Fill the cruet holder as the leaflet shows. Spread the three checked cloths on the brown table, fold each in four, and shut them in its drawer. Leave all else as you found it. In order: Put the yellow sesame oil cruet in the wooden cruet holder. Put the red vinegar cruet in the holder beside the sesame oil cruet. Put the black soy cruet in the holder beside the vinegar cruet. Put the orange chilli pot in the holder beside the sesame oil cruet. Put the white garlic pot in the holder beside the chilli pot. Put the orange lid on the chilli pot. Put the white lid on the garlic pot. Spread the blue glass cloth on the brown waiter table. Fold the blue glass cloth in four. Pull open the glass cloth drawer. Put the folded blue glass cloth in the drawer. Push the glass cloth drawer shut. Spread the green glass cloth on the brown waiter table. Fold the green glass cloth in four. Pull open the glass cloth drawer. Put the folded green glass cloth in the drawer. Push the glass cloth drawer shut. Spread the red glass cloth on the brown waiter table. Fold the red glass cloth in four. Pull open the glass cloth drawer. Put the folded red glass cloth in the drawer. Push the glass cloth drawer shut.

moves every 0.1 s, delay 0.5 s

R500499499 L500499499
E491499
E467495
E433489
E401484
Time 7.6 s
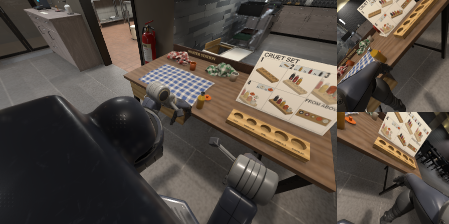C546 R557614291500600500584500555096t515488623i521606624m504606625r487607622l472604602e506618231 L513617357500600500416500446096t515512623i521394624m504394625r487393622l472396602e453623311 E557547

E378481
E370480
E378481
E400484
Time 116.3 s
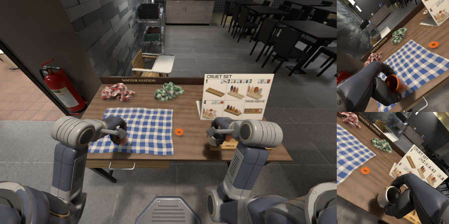C548 R550614324500600500501500600045t516512624i524573625m506571625r489543556l478542551e545630262 L445614325501600500489500401045t515486625i524427626m506426626r490457556l478458551e415624261 E500549

B498436501
B497433500
B497432500
R501499498 B497432500
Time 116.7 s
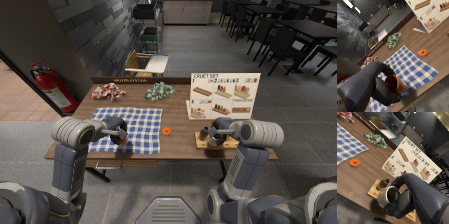C548 R549614324500600500502500600045t516512624i524573625m506571625r489543556l478542551e546630263 L444614325500600500489500401045t515486625i524427626m506426626r490457556l478458551e416624262 E500549

B497433500
B497435500
B498439501
B498444501
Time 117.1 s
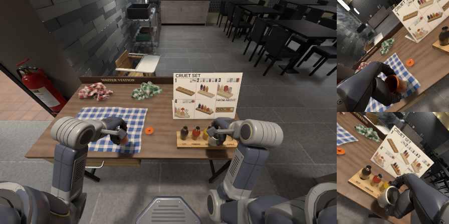C548 R549614324500600500501500600045t516512624i524573625m506571625r489543556l478542551e543630263 L444614325500600500489500401045t515486625i524427626m506426626r490457556l478458551e413624261 E500549

Rt500523496i499490498 B498449500
B498455500
B498463500
B498471500
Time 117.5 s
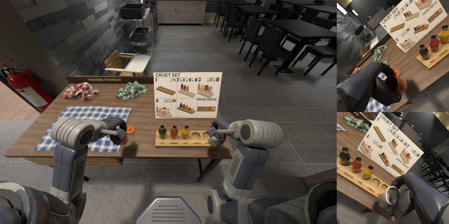C548 R549614324500600500501500600045t516512624i524573625m506571625r489543556l478542551e543630263 L444614325500600500489500401045t515486625i524427626m506426626r490457556l478458551e413624262 E500549

B499479500
B500488500
hold
hold
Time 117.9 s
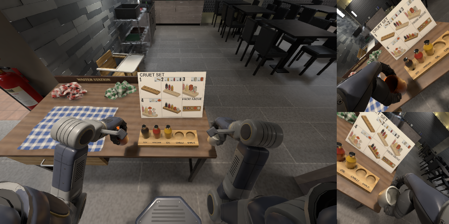C548 R549614324499600500501500600045t515512624i524573625m506571625r489543556l478542551e542630263 L444614325500600500489500401045t515486625i524427626m506426626r490457556l478458551e412624262 E500549

hold
hold
hold
hold
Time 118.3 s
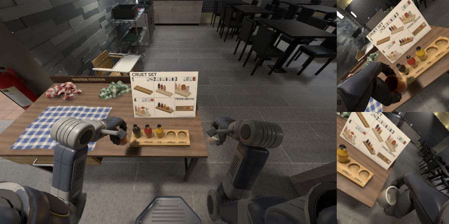C548 R548614324499600500501500600045t515512624i525573625m506571625r489543556l478542551e542630263 L443614325500600500489500401045t515486625i524427626m506426626r490457556l478458551e412624262 E500549

hold
hold
L507500499500502500500
L517500500500504500500
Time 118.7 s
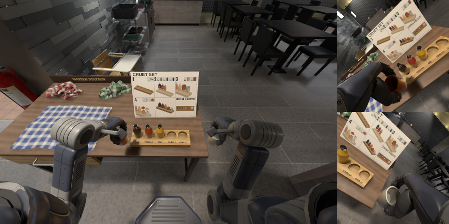C548 R549614324500600500501500600045t515512624i525573625m506571625r489543556l478542551e544630263 L444614325500600500489500401045t515486625i524427626m506426626r490457556l478458551e413624262 E500549

L528500501500507500500
L536501501500509500500
L543501502500510500500
L548501502500512500500
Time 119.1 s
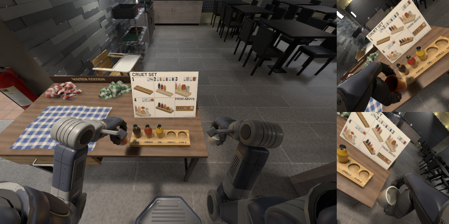C548 R549614324500600500501500600045t515512624i525573625m506571625r489543556l478542551e543630263 L444614325500600500489500401045t515486625i524427626m506426626r490457556l478458551e413624262 E500549

L551502502501513500500e505491531
L550502502501512499500e508489530
L548502504500512499500
L546503508500512499500
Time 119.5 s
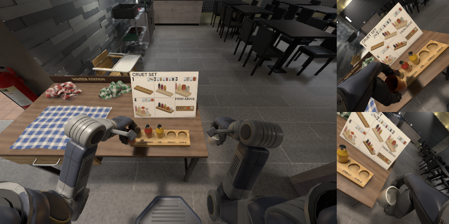C548 R549614324500600500501500600045t515512624i525573625m506571625r489543556l478542551e543630263 L453614325500600500481500402045t515486625i524427626m506426626r490457556l478458551e414623267 E500549

L541505516500511500500
L534508525500510500500
Rt501523496m499486495 L528511533500510499500
L522515536501509499500
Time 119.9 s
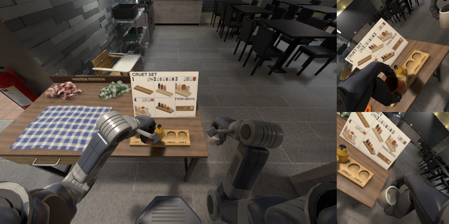C548 R549614324500600500501500600045t515512624i525573625m506571625r489543556l478542551e543630263 L477615327500600500462500408045t515486625i524427626m506426626r490457556l478458551e416619281 E500549

L514523530501506499500e502497504
L507530521501504499500e499504495
L500533512e497510486
L496533504
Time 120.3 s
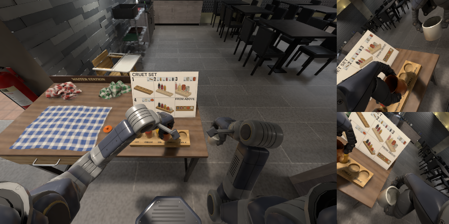C548 R549614324500600500501500600045t515512624i525573625m506571625r489543556l478542551e543630263 L495618334499600499447499416045t515486625i524427626m506426626r490457556l478458551e423614292 E500549

L495525501
L497516500
L498507500
hold
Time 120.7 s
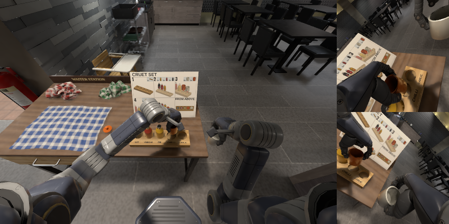C548 R549614323500600500501500600045t515512624i524573625m505571625r489543556l478542551e543630263 L502626345499600499438499421045t515486625i524427626m506426626r490457556l478458551e424613295 E500549

hold
hold
hold
hold
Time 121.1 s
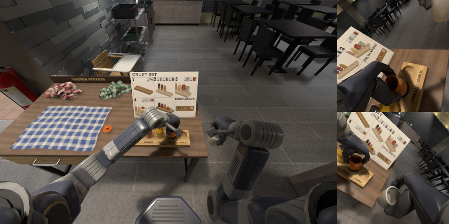C548 R549614324500600500501500600045t515512624i524573625m505571625r489543556l478542551e543630263 L502639348500600500438500422045t515486625i524427626m506426626r490457556l478458551e424617289 E500549

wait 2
L499499499
L499500499
L500502499
L500504499
L500504499
L499505499i499511498m500514495
L499505499
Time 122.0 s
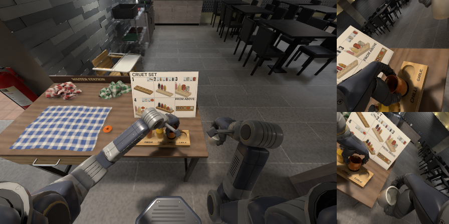C548 R549614324500600500501500600045t515512624i524573625m505571625r489543556l478542551e543630263 L501640348500600500438500422045t515486625i524427626m506426626r490457556l478458551e424617288 E500549

L500505499
L500505499
L500505499
L500505499
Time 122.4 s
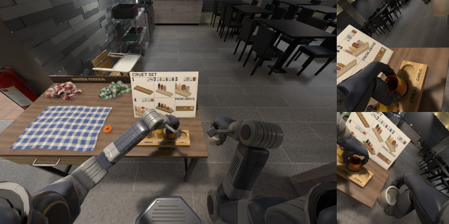C548 R549614324500600500501500600045t515512624i524573625m505571625r489543556l478542551e543630263 L501642348500600500438500422045t515486625i524427626m506426626r490457556l478458551e424618287 E500549

L500505499
L499504499
L499504499
L500505499
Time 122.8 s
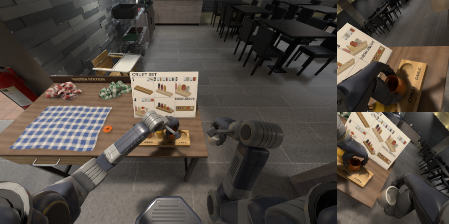C548 R549614324500600500501500600045t515512624i524573625m505571625r489543556l478542551e543630263 L501645348500600500438500422045t515487625i524427626m506426625r490457556l478458551e424619286 E500549

L500504499
L500504499
L500505499
L500499499
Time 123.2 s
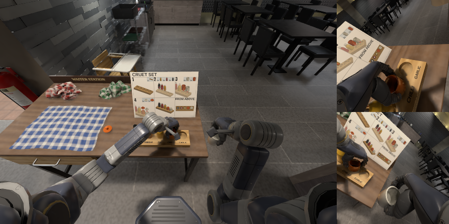C548 R549614324500600500501500600045t515512624i524573625m505571625r489543556l478542551e543630263 L501647348500600500438500422045t515487625i524427626m506426625r490457556l478458551e424620285 E500549

hold
hold
hold
hold
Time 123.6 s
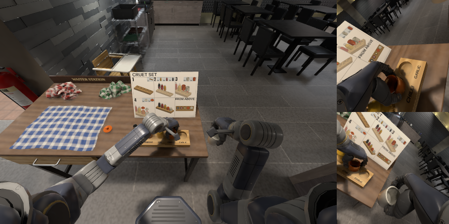C548 R549614324500600500501500600045t515512624i524573625m505571625r489543556l478542551e543630263 L501648348500600501438501422045t515487625i524427626m506427625r490457556l478458551e424620284 E500549

hold
L500500499t500484498i499506499m500508498
Lt500496500i500502500m500502500
Lt500501500i500499500m500499500
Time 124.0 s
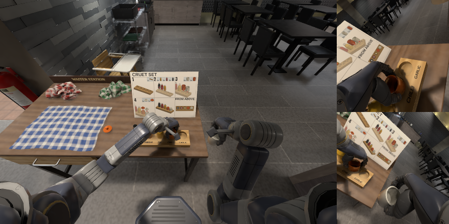C548 R549614324500600500501500600045t515512624i524573625m505571625r489543556l478542551e543630263 L501648348500600500438500422045t515487625i524427626m506427625r490457556l478458551e424620284 E500549

Lt500502500i500498500m500498500
Lt500503500i500497500m500497500
Lt500504500i500493500m500494500r500501501l500500501
Lt500508500i500488500m500489500r500502504l501502503
Lt500504500l501503504
Lt500501500r500501506l500501503
Lr500501505l500500502
Lr500501504l500500502
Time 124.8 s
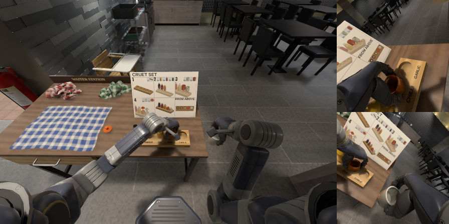C548 R549614324500600500501500600045t515512624i524573625m505571625r489543556l478542551e543630263 L501648348500600500438500422050t515490625i524425626m506424626r490457556l478458551e424620284 E500549

Lt500499500i499500500r500500502
Lr500500502l500500502
hold
Ll500500502
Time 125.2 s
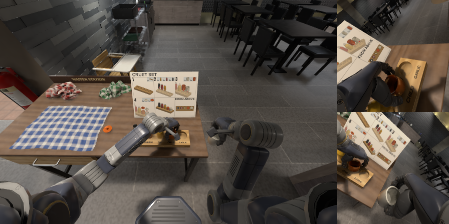C548 R549614324500600500501500600045t515512624i524573625m505571625r489543556l478542551e543630263 L501648348500600500438500422067t515495625i524413626m506413626r490459560l478460555e424620284 E500549

L500498499
L500491499
L500482499l501501501
L500472499
L501464499
L501458499
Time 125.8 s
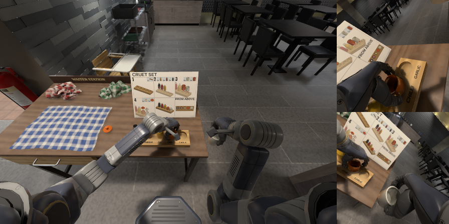C548 R549614324500600500501500600045t515512624i524573625m505571625r489543556l478542551e543630263 L501648348500600500438500422066t515494625i523413626m506413626r490460566l478460558e424620284 E500549

L499457498e499481525
L493461495499499500500
L484468491500496500500
L474479485500492500500
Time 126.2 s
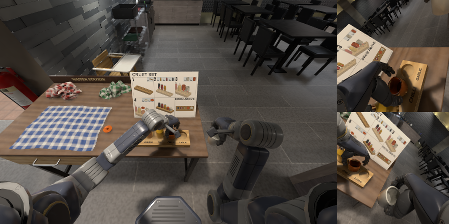C548 R549614324500600500501500600045t515512624i524573625m505571625r489543556l478542551e543630263 L501640348500600500438500422066t515494625i523413626m506413626r490460566l479461559e424618288 E500549

L466487481500489500500
L461492479500488500500
L458495478499489501500
L458496478499489501500e486510474
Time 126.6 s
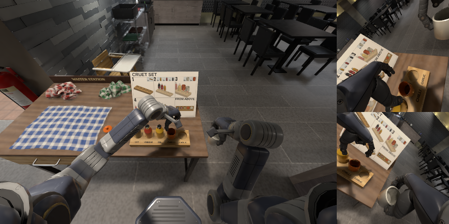C548 R549614324500600500501500600045t515512624i524573625m505571625r489543556l478542551e543630263 L500623347500600500438500421066t515494625i523413626m506413626r490460566l479461560e424611297 E500549

L458496481500488501500e487509473
L457497486500488500500e490509473
L456499491499488500500e492509473
Rt500523496i498490498 L455502498499488501500e493507475
